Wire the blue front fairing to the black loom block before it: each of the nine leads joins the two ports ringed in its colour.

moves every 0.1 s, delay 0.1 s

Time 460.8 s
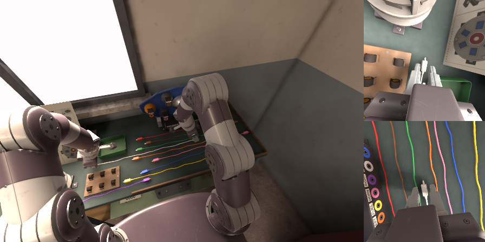C549 R517665367533594510529500404025e513555324 L389663329463593506473483595021e425551290

R501504499 L500504501
R501503500 L500504501
R501502500 L500505500
R500502499 L500505500
R500503499 L500504500
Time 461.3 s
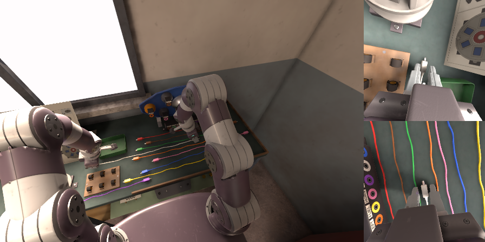C549 R518667367533594510529500404025e512556325 L389666329463593506473483595021e424553292

L501503501
hold
R500500499 L500498499
hold
hold
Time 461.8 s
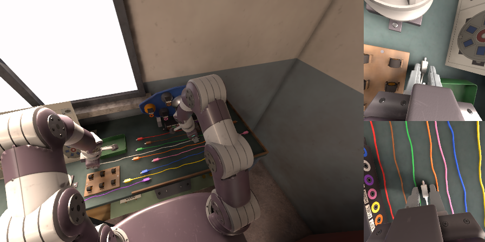C549 R517667367533594510528500404025e512556325 L389667330463593506473483595021e424554293

hold
hold
hold
R500500499500500500475 L501499500500500500480
hold
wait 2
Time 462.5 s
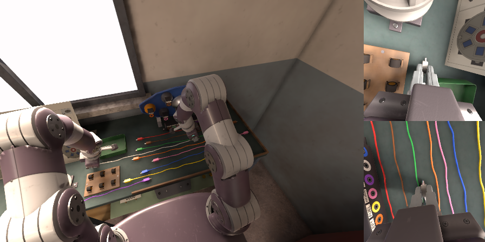C549 R517667367533594510528500404012e512556325 L389667330463593506473483595012e424553293

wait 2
R501491498 L501490497
R501479499 L501479496
R500462499502500501500 L502465496
R499450499504500502500 L503455496
R499445498507500503500 L503449497
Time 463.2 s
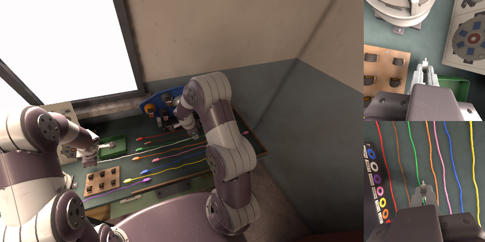C549 R517656367532594512529503404012e516548316 L389657329463593507473482595012e427545284

R500443499508500504500 L503446498
R500443498507500503500 L505446495
R503446495504500502500 L508448491499500498500
R511456483502500503500 L514455484499500496500
R520467470499500505500 L520464476499500494500
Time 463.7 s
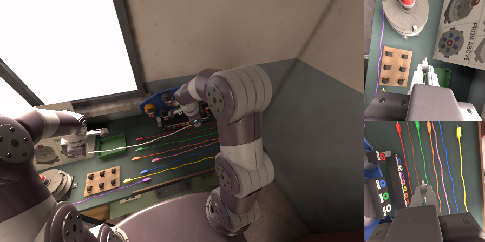C549 R518628365527594523529515405012e524536296 L392630326464593507473483595012e434535267

R526480461497500506500 L525477467499501493500
R528489459495500506500 L528487463499501492500
R522495466496500505500 L524494468499500493500
R515498477497500503500 L517497477499500495500
R507499489497500501500 L509499489
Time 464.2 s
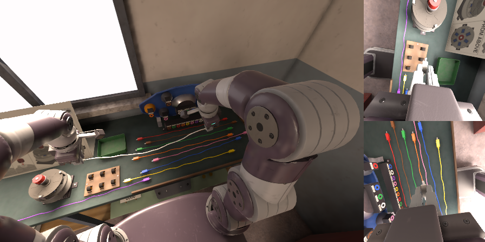C548 R529621348517597519528514405012e531532278 L403621311474596506472486595012e441532250

R503500496
L500500500500500499500
R500500500500500500500
hold
hold
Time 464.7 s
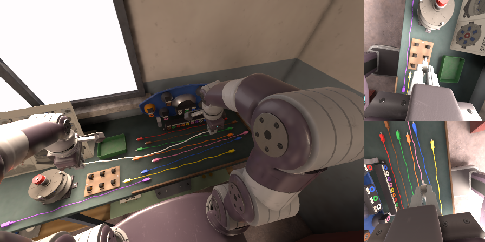C549 R530621346517597517528512405012e532532277 L405621309477597506472487595012e441532249

hold
hold
R501499499
hold
hold
hold
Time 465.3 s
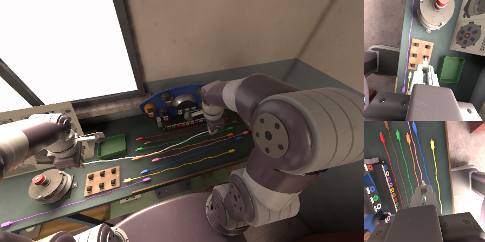C549 R530621346517597517528512405012e532532277 L405621309476597506472487595012e441532249

B500499500
B500493500
B500480500
B500466500
B500453499
B500444499
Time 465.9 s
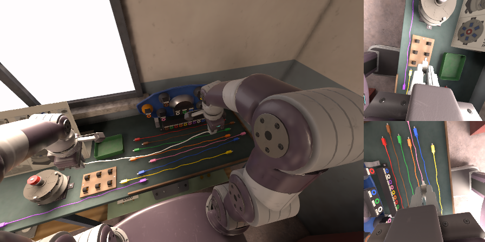C548 R532620346517597517528512405012e537532278 L406621310477597506472487595012e446532250

B500438499
B499435500
B499437500
B500442500
B500452499
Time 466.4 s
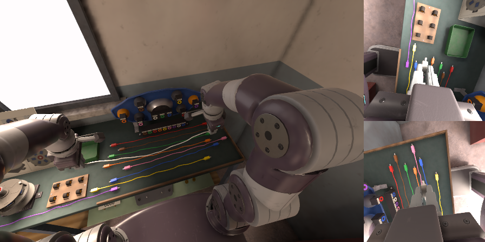C549 R530621346516597517528512405012e534532278 L405621309476597506472487595012e443532249

B500463499
B500476500
hold
hold
hold
